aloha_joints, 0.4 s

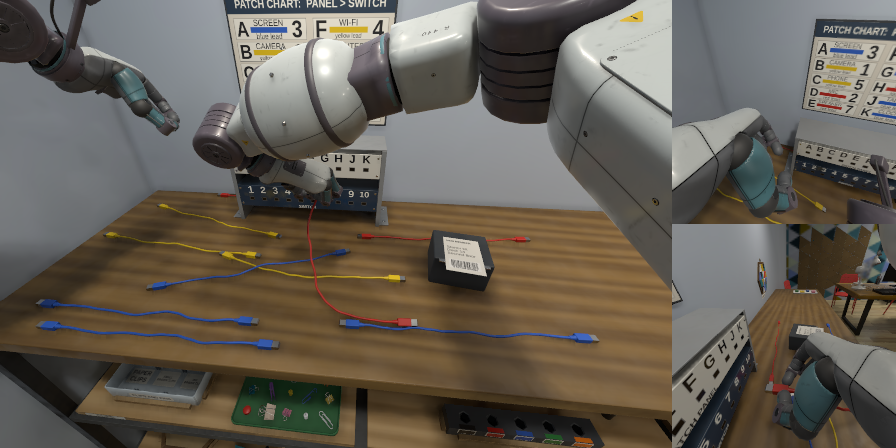R joints 148 6 -118 82 -91 108 8, 831 -16 147, 49 -19 -85, -35 -94 1, 3, tips 25 40 133, 27 70 136, 9 56 78. L joints 145 62 -92 103 -100 59 -102, 837 257 318, 20 -53 -83, -94 -33 -1, 17, tips 24 -32 133, 26 -85 135, 8 -55 93. Torso joints 291. Base. Head -5 34. Camera 263 -8 459, 83 -7 -56, -9 -100 0
[2.539, 1.078, -1.610, 1.801, -1.745, 1.023, -1.784, 0.15, 0.024, -0.032, 0.133, 0.026, -0.085, 0.135, 0.008, -0.055, 0.093, 2.579, 0.101, -2.062, 1.435, -1.597, 1.886, 0.139, 0.02, 0.025, 0.040, 0.133, 0.027, 0.070, 0.136, 0.009, 0.056, 0.078, 0.291, 0.000, 0.000, 0.000, -0.086, 0.592]

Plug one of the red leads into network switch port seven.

[2.539, 1.078, -1.610, 1.801, -1.744, 1.023, -1.784, 0.15, 0.024, -0.032, 0.133, 0.026, -0.085, 0.135, 0.009, -0.055, 0.093, 2.473, 0.069, -2.114, 1.300, -1.675, 1.809, 0.088, 0.00, 0.027, 0.051, 0.129, 0.030, 0.060, 0.131, 0.009, 0.056, 0.078, 0.291, 0.000, 0.000, 0.000, -0.085, 0.592]
